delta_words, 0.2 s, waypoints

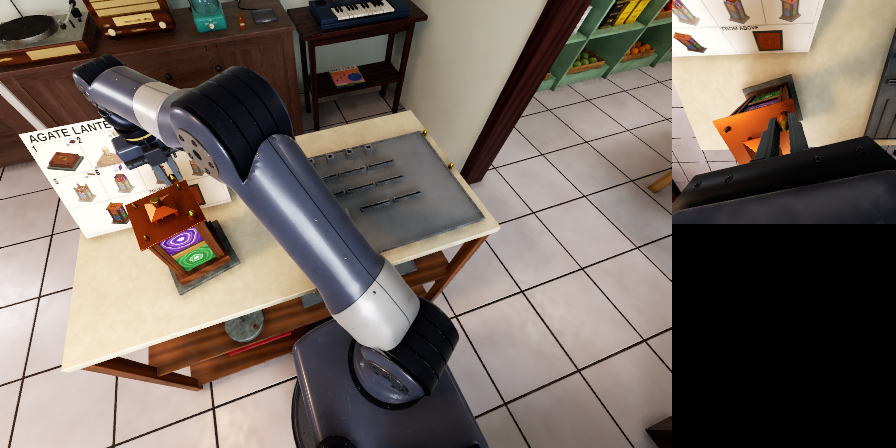R -368 503 454, 0 100 1, 83 0 56, 15. Base. Camera 757, 0 84 55, 100 0 0

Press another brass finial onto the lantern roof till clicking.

R down 2 close 15 B500500500
